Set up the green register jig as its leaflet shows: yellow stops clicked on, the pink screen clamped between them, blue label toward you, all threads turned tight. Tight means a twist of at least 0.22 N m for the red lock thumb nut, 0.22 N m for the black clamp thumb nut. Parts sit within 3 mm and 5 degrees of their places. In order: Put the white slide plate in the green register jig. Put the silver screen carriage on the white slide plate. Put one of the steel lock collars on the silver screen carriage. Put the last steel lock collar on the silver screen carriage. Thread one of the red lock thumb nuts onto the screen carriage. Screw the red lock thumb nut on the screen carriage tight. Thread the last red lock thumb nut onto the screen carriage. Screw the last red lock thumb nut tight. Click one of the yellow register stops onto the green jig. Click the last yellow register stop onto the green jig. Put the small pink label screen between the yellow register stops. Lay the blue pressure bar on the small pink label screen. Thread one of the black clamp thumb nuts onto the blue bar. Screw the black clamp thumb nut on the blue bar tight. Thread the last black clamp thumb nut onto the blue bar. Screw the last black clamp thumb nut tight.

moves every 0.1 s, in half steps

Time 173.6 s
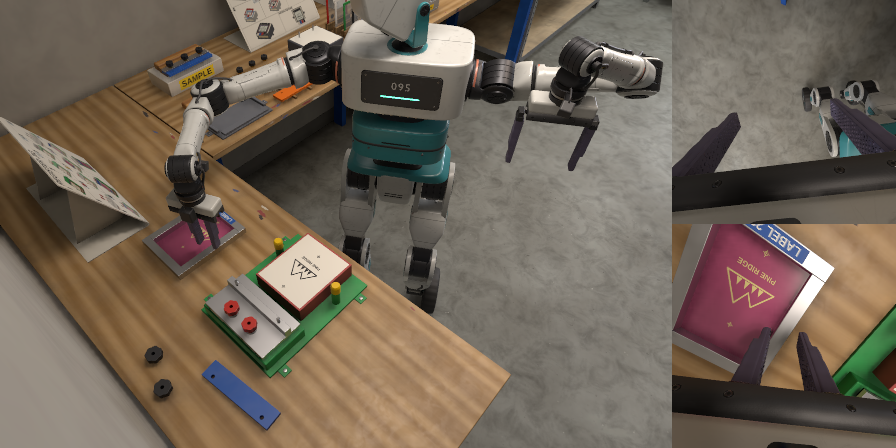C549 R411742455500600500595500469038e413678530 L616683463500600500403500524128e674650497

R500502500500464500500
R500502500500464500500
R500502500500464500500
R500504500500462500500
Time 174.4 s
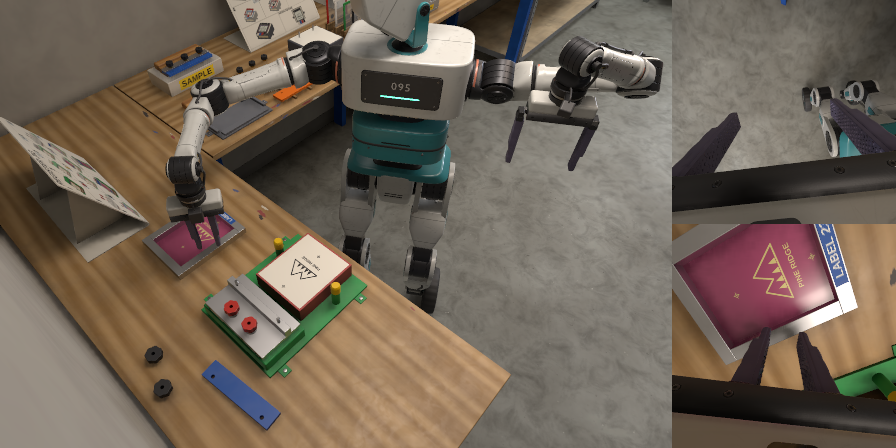C549 R411743455500600500597500525038e413678530 L616683463500600500403500524128e674650497

R500502500500464500500
R500502500500464500500
R500504500500462500500
R500504500500462500500
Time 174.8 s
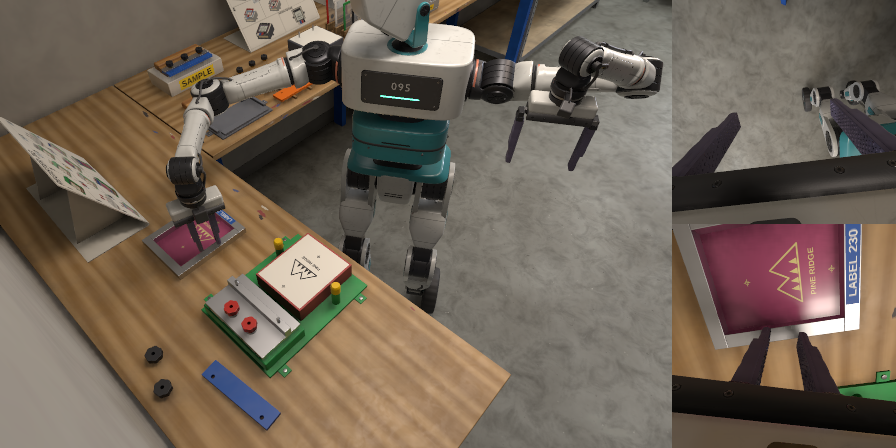C549 R411744455500600500585500552038e413678530 L616683463500600500403500524128e674650497

R500502500500464500500
R500502500500464500500
R500502498500464500500
R500502500500464500500
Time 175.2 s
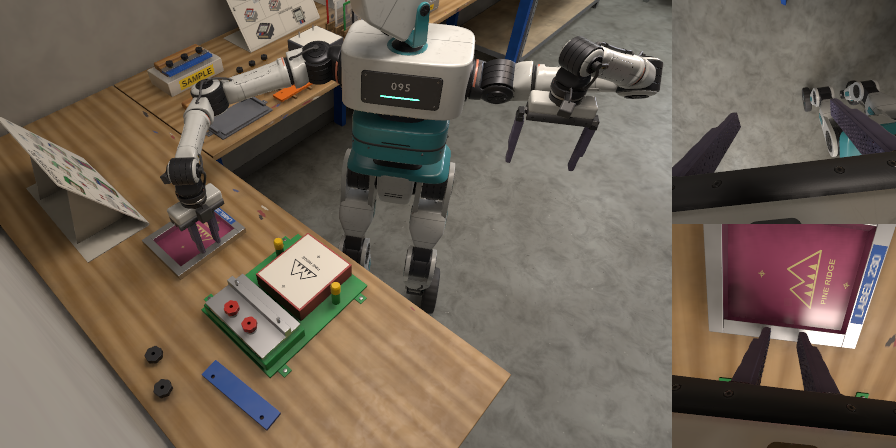C549 R411744455500600500568500574038e413678530 L616683463500600500403500524128e674650497

R500502500500462500500
R500502500500462500500
R500502500500464500500e498490500
R500504500500464500500
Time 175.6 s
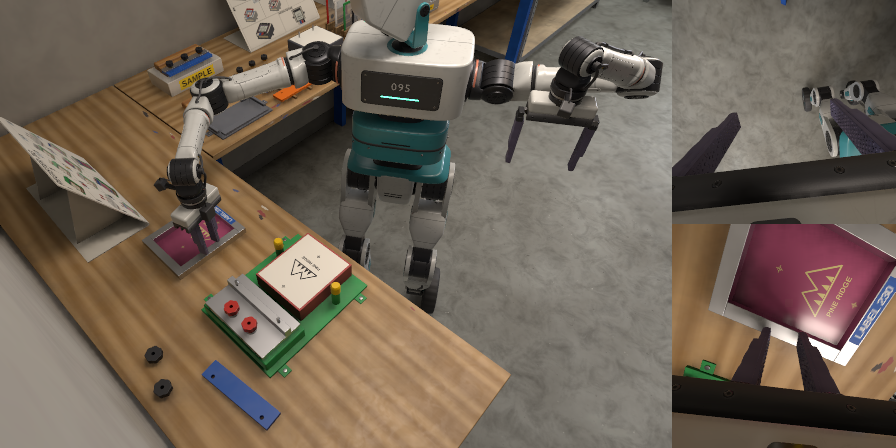C549 R411745455500600500544500590038e413677530 L616683463500600500403500524128e674650497

R500502500500464500500
R500502500500464500500
R500502500500464500500
R500502500500464500500
